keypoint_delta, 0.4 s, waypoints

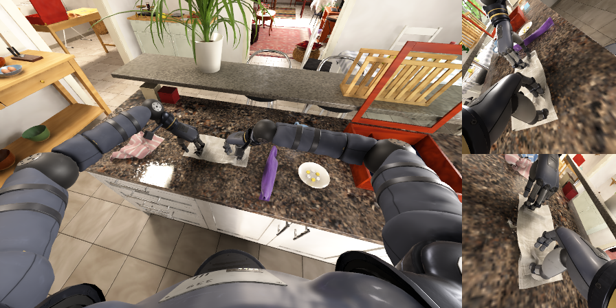R 13 522 409, -2 100 1, -75 -2 66, 36, tips 15 21 124, 24 72 125, 6 72 125, -10 41 66, -21 39 59. L -169 522 432, 2 100 0, -99 2 12, 36, tips 15 -21 124, 23 -72 125, 6 -72 125, -10 -40 66, -22 -39 59. Base. Head -6 52. Camera 547, 0 78 62, 100 0 0

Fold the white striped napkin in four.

R510501490501501499494499505t500500500i500499500m500500500r500500500l501500501 L487501501496500501505500500t500500500i499501500m501500500r500500500l500500500 B500500500
